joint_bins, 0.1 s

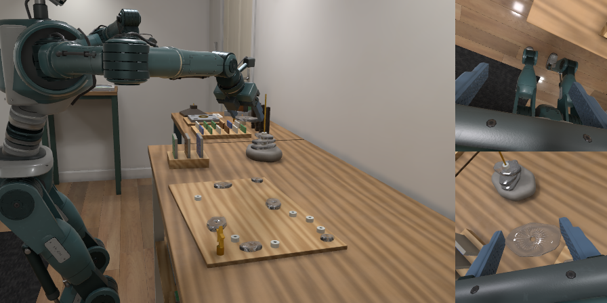R joints 95 71 -97 104 -85 43 -5, 548 -278 185, 56 43 -71, 60 -80 0, 74. L joints 101 51 -75 131 -69 103 -97, 309 170 250, 0 0 -100, 0 -100 0, 110. Torso joints 413. Base. Camera 19 -1359 387, 39 89 -25, 92 -39 2

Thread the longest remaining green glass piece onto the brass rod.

132 114 129 124 114 133 155 142 128 128 128 128 128 128 128 255 128 128 128 128
